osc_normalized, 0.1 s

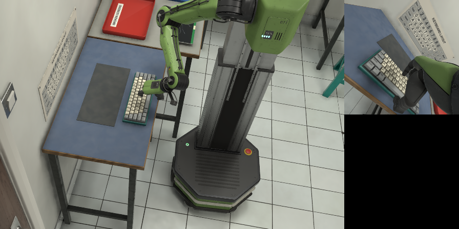R 123 -420 80, -34 -1 -94, -6 -100 3, 40, tips 15 11 118, 15 89 123, 6 43 74, -10 41 66. Base. Camera 1327 -382 1517, -61 3 -79, -8 99 10

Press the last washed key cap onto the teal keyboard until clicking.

[-0.082, 0.033, 0.101, -0.002, -0.025, 0.019, 0.02, 0.000, 0.000, 0.000, -0.002, 0.016, 0.000, 0.000, 0.000, 0.000, 0.000, 0.000, 0.000, 0.000, 0.000, 0.000]
